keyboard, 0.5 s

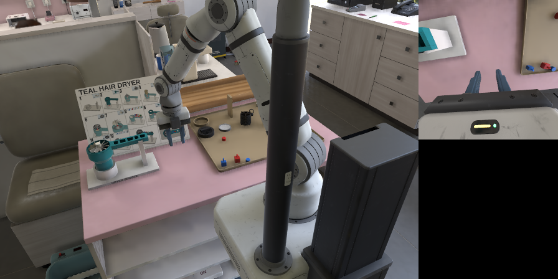R -161 636 945, 1 100 -1, 95 0 31, 34. Base. Camera 771, -4 56 83, 100 6 0

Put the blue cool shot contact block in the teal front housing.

> d112 f29 w5 e7
